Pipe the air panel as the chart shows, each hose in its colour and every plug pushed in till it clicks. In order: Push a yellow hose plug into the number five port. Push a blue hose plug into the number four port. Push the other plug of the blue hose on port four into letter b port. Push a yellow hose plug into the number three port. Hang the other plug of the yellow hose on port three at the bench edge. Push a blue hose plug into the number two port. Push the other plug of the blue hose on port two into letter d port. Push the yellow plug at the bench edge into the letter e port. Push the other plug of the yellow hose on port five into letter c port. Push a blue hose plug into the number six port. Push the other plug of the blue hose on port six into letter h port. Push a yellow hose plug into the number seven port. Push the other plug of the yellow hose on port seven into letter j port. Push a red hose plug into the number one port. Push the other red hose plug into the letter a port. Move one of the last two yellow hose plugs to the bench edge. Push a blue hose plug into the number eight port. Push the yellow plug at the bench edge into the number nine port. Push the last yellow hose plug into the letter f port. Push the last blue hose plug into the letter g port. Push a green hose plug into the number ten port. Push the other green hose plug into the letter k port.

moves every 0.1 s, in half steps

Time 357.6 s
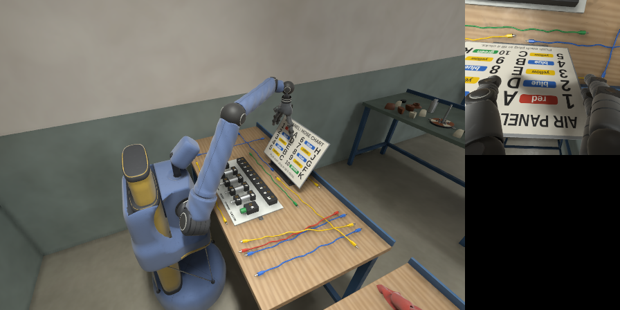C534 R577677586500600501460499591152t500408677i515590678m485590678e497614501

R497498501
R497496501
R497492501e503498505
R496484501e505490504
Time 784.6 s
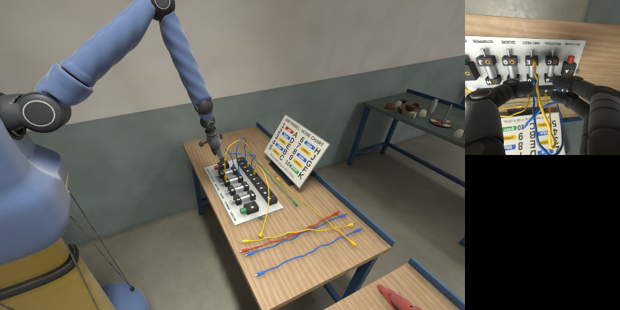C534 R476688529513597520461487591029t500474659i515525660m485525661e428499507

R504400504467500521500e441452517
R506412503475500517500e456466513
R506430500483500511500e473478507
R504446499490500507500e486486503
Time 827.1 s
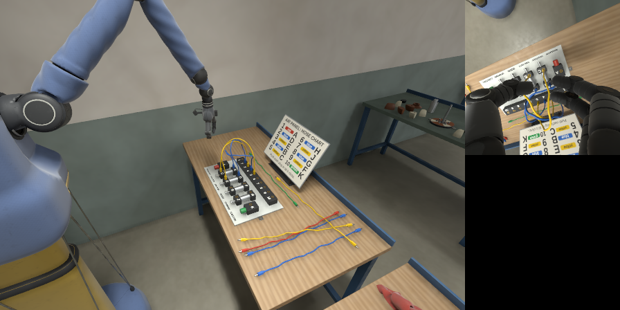C534 R464666549500600500505500600029t500474659i515525660m485525660e411484509

R449500401500484500500e490484490
R455506381500480500500e496488487
R469512370499476501500e508496486
R480516367499476501500e517506489
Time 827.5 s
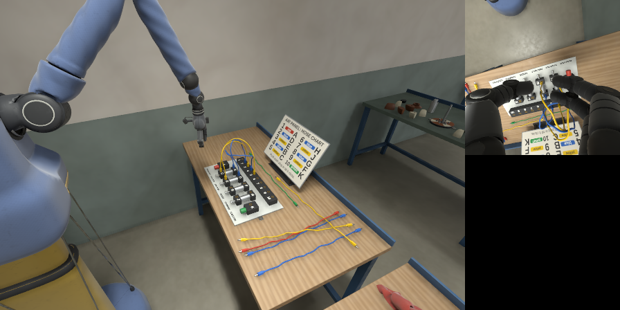C534 R453667524501600501491500600029t500474659i515525660m485525660e408479505

R493518368499474501500e527514490
R500520367499472501500e535522490
R507522368499470501500e544528490
R510522368497470500500e550534490
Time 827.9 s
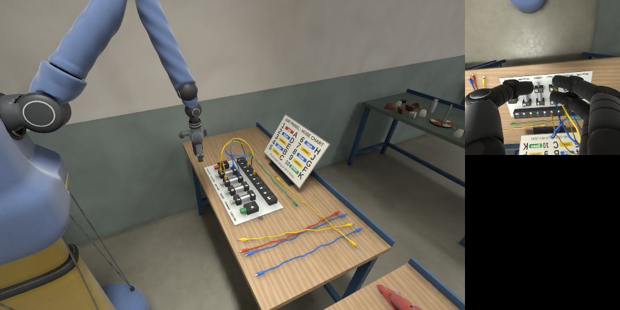C534 R453672498500600501471499596029t500474659i515525660m485525660e413482502

R516524368497470500500e555540490
R520526370500470500500e559548489
R524526371500472500500
R528526373499472499500
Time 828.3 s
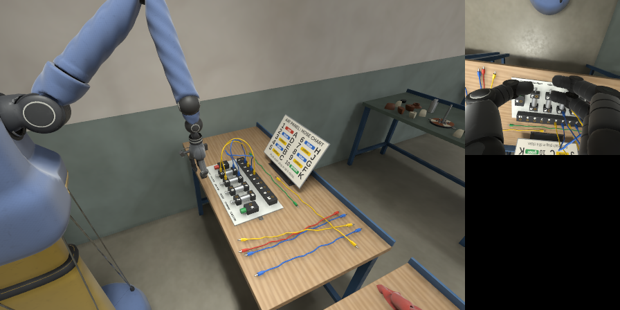C534 R457678471500600501451499587029t500474659i515525660m485525660e424490499

R531528373497474500500
R531530373499474501500e572574484
R534530373500476500500
R535530377499480499500
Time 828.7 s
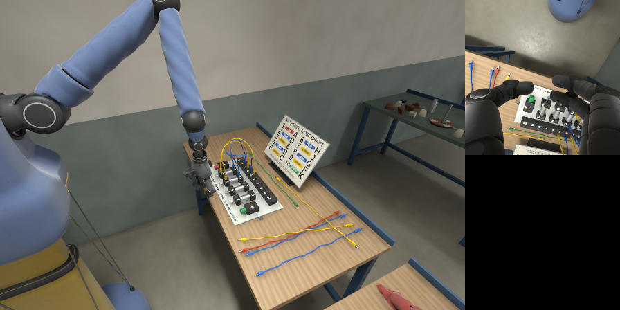C534 R464684448499600500437500578029t500474659i515525660m485525660e439503494

R531526393499484499500
R527520411499488499500
R520514435
R513510456499498499500
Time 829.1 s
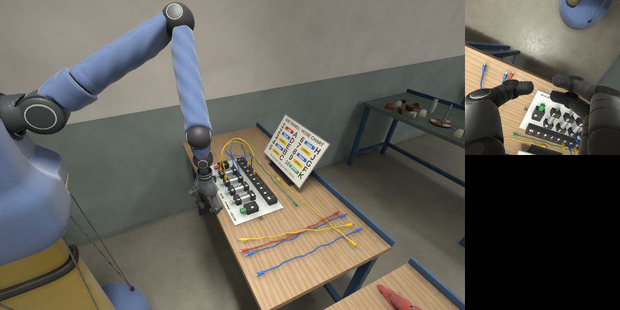C534 R471690426499600500429500571029t500474659i515525660m485525660e449516490

R506504477
hold
hold
hold
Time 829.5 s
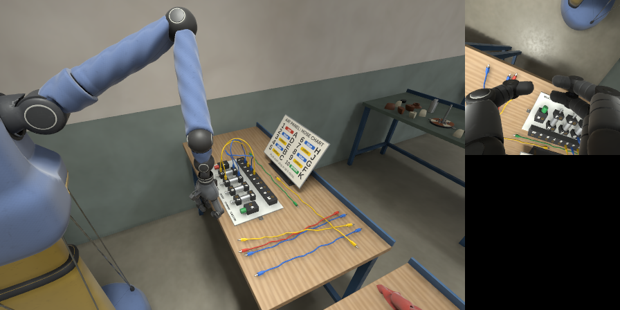C534 R472691423500600499429500570029t500474659i515525660m485525660e450519490

hold
R497498500
R496498501
hold
R496498501
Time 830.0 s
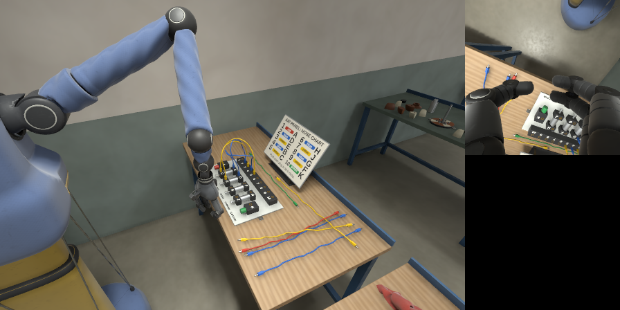C534 R472691423500600499429501571029t500474659i515525660m485525660e450519490

hold
hold
B500500499
B501497497
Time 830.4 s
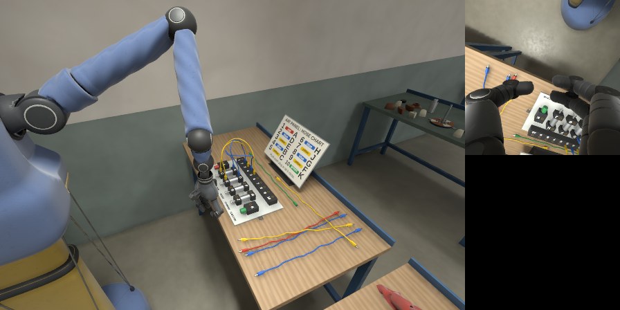C534 R472691423500600499429501571029t500474659i515525660m485525660e450519490

B502492493
B504486487
B506481482
B508476477
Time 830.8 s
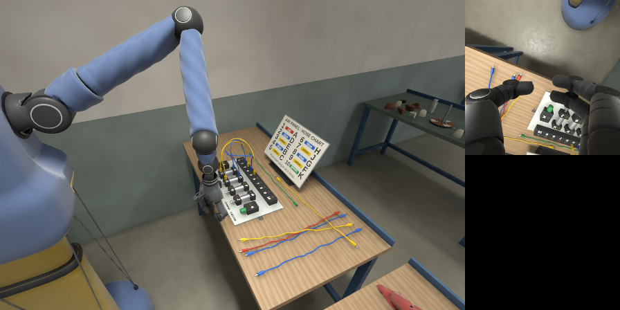C534 R478691420500600499432501573029t500474659i515525660m485525660e457519488

B509471473
B510467469
B511464466
B512461464
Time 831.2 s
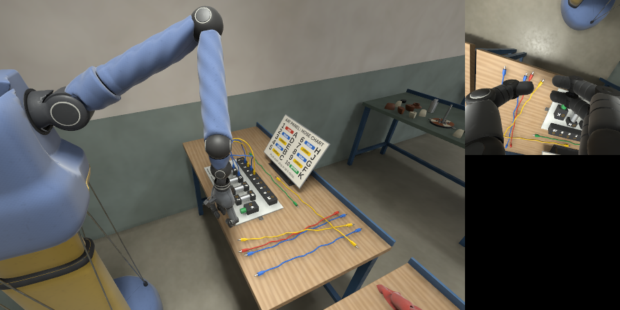C534 R490691413500600499439501579029t500474659i515525660m485525660e475519482

B513459462
B513459461
B513459461
B512459462
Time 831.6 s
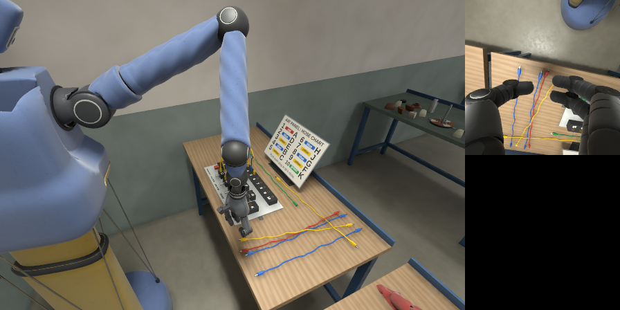C534 R504691402500600499448501586029t500474659i515525660m485525660e496519472

B512461464
B511464467
B510467470
B509471473
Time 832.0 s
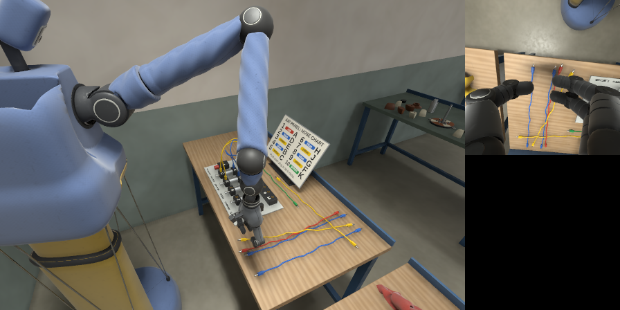C534 R514691393500600499456501590029t500474659i515525660m485525660e515519462

B507476477
B506482482
B504487488
B502493493
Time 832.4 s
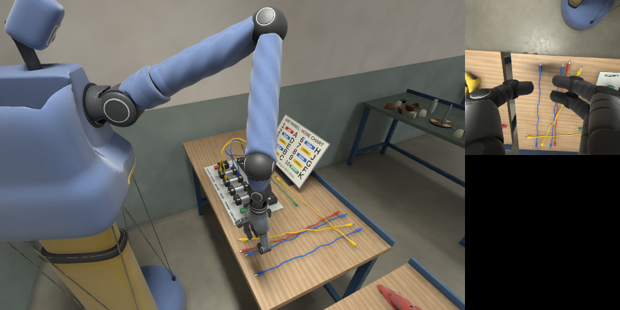C534 R520691386500600499461500592029t500474659i515525660m485525660e524519455

hold
hold
hold
hold
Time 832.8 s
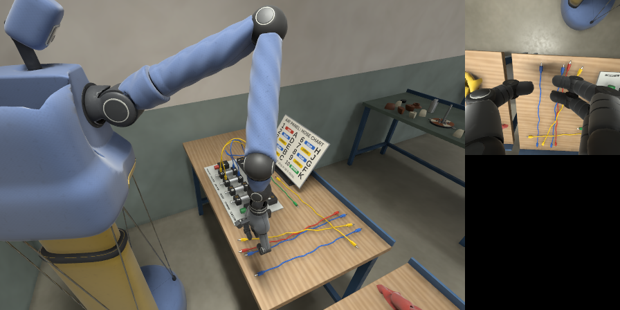C534 R520690385500600499461501592029t500474659i515525660m485525660e525519455

hold
R507516505
R512532507
R519554512
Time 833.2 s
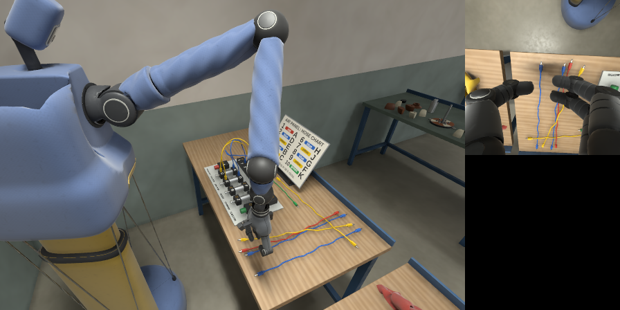C534 R522695386500600499461500592029t500474659i515525660m485525660e526521454

R528572516
R536592522
R542604524
R538596523501498498500
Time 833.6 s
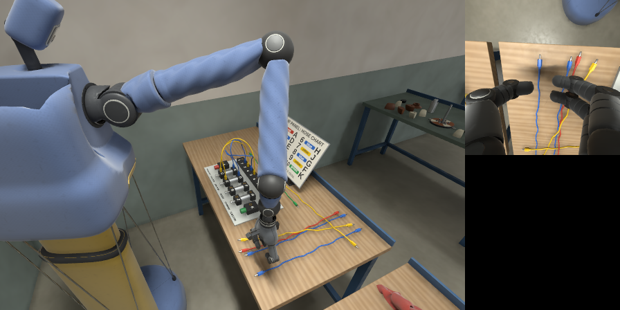C534 R529713390499600500461500592029t500474659i515525660m485525660e531535452

R532578518
R521556513
R513538510
R507518505
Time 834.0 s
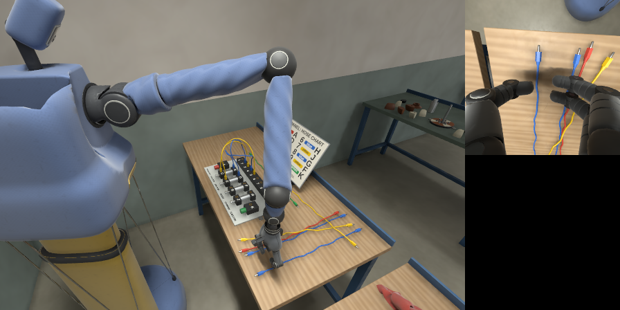C534 R534726393499600500460500592029t500474659i515525660m485525660e534546451

hold
hold
hold
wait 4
R488508493
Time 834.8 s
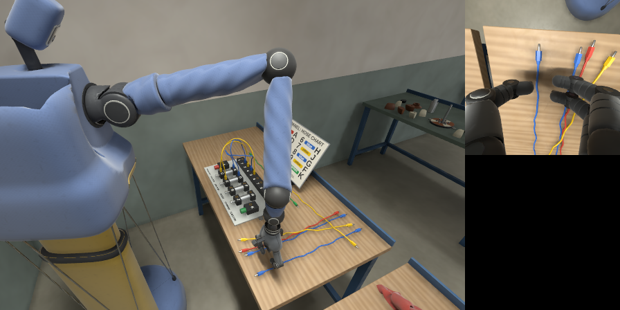C534 R535727393500600500460500592029t500474659i515525660m485525660e535547451

R478522484
R471540477
R470552474500502500500e514588508
R473560478e512594507
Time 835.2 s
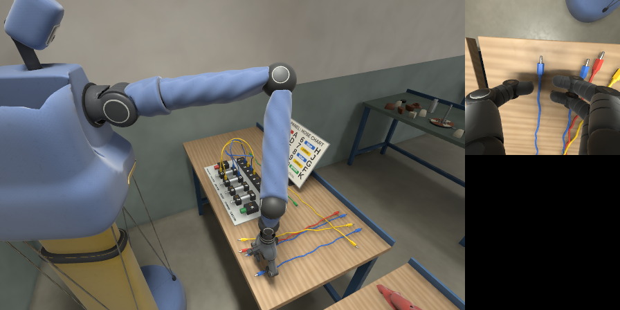C534 R529736388499600500461500592029t500474659i515525660m485525660e537558452

R480560485
R489550495501500498500
R494534498
R496518498
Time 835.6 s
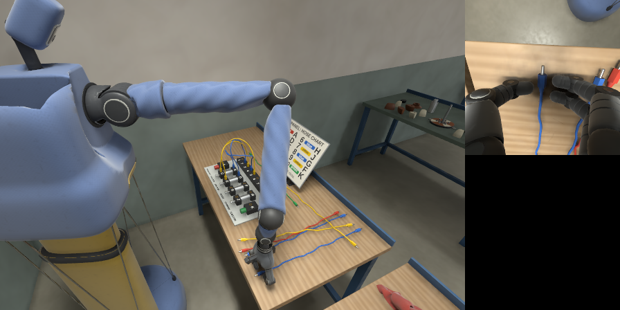C534 R527746387500600500461500592029t500474659i515525660m485525660e538572452

R496510500
R499504502
R499500502
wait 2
R500502500
R500504500m500501501
hold
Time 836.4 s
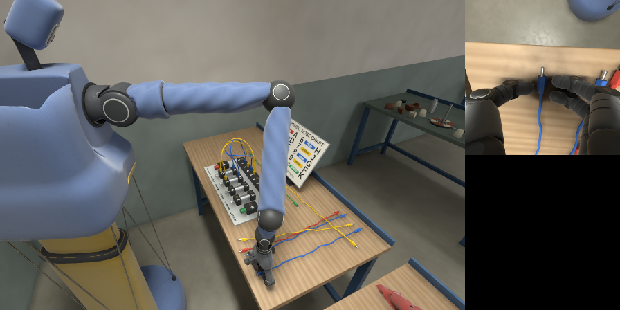C534 R527747387500600500461500592029t500474659i515525660m485524660e538573452

R499504502
Ri500500501
hold
Rt500504500i500496501m500497501
Rt500505500m500496501
R500502500i500496500
Rt500503500i500496500m500496500
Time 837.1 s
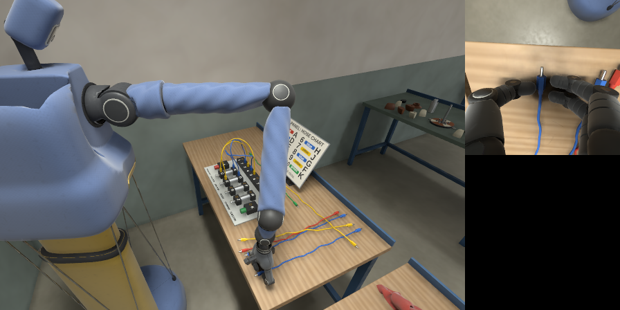C534 R527747387500600500461500592021t500478658i515522660m485521660e538573452

Rt500502500i500496500m500496500
Rt500502501i500496501m500496501
Rt500503501i500496501m500496501
Rt500503501i500496501m500496501
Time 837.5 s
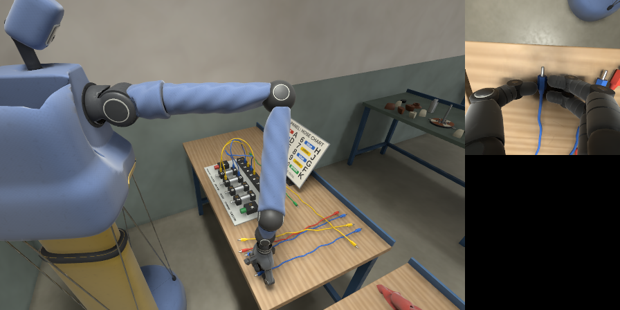C534 R527747387500600500461500592014t500480658i515517660m485517660e538573452

Rt500504500i500495500m500495500
Rt500499500i500501500m500495500
Ri500501500m500495500
Rm500495500
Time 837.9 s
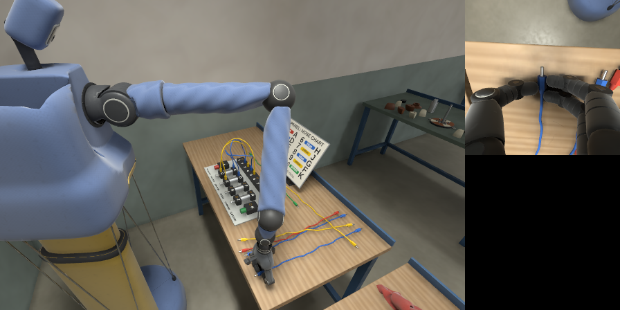C534 R527747387500600500461500592010t500481658i515516659m485512660e538573452

Rt500502500i500499500m500499500
R498498499t500506498i500496499m500498499
R498492499t500509496i500493497m500495497
R497484501t500510495i500493497m500494497
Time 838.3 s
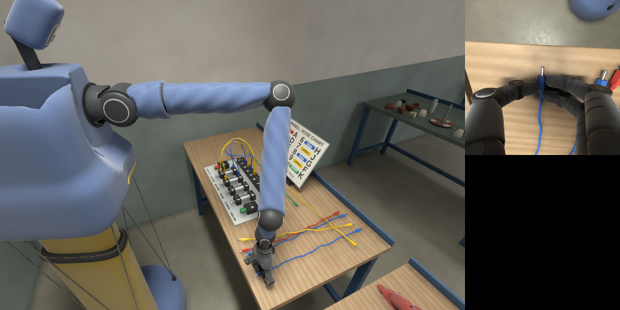C534 R527747387500600500461500592007t500483658i515514659m485511660e538573452

R497478501t500507497i500494498m500495497
R497484501m500496498
Rm500495498
Rt500507497i500494498m500494498
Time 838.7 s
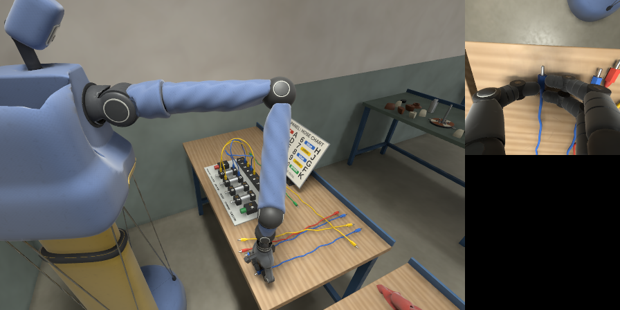C534 R527745387500600500461500592005t500484658i515513659m485511659e538570452

Rm500494497
Rt500508496i500493497m500493497
hold
hold
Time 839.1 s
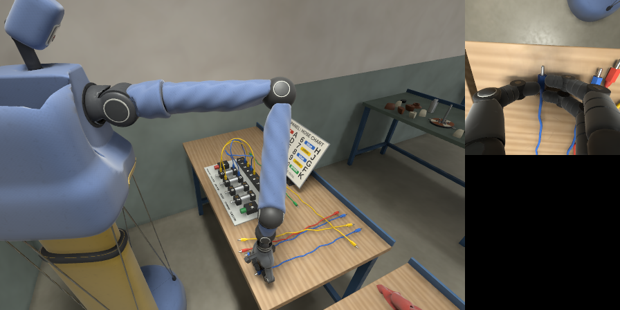C534 R528745387500600500461500592005t500484658i515513660m485510660e538570452

R497496501t500509495i500492496m500492496
hold
hold
hold
